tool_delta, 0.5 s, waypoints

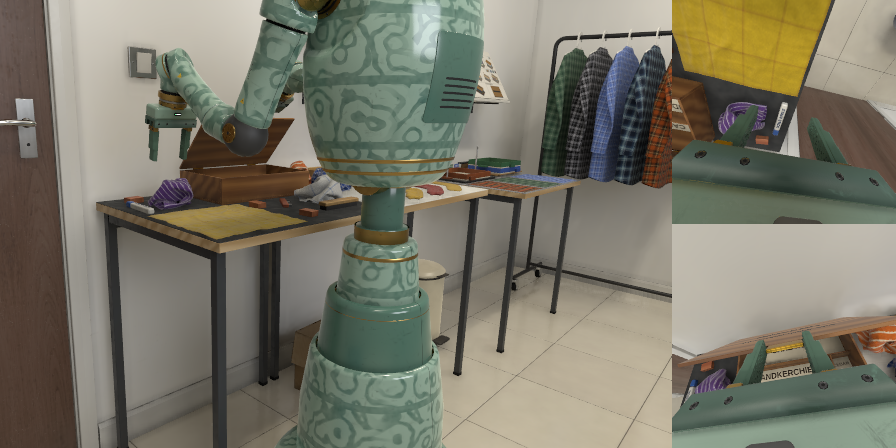R -248 30 1664, -64 52 57, 66 0 75, 50. L -405 133 1288, -15 98 14, -66 0 -75, 70. Base. Camera 1094, 1 22 98, 100 -4 0

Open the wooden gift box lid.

R575500543501516499496 L500500501499500500500 B500500500
